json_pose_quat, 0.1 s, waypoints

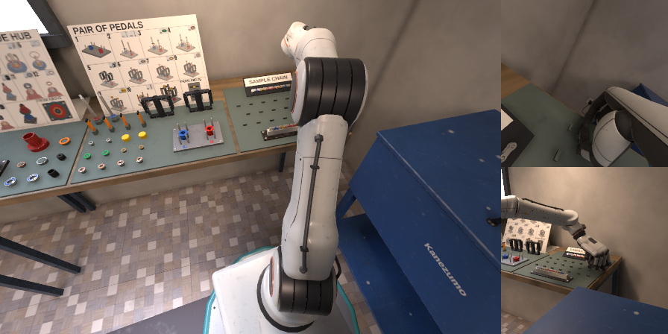R 629 -418 -3, 5 -4 -100, -12 -99 3, 0, tips 24 56 153, 28 74 156, 10 66 84, -14 62 76, -33 61 69. Base. Camera 12 109 510, 59 -21 -78, -36 -93 -1
{"arm": {"position": [0.629, -0.418, -0.003], "rotation": [0.016, 0.998, -0.062, 0.024], "gripper": 0.000, "thumb": [0.024, 0.056, 0.153], "index": [0.028, 0.074, 0.156], "middle": [0.010, 0.066, 0.084], "ring": [-0.014, 0.062, 0.076], "little": [-0.033, 0.061, 0.069]}, "base": [0.000, 0.000, 0.000]}

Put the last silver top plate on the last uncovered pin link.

{"arm": {"position": [0.625, -0.427, -0.005], "rotation": [0.018, 0.998, -0.062, 0.024], "thumb": [0.025, 0.058, 0.152], "index": [0.029, 0.072, 0.155], "middle": [0.009, 0.063, 0.093], "ring": [-0.014, 0.060, 0.083], "little": [-0.031, 0.058, 0.076]}}
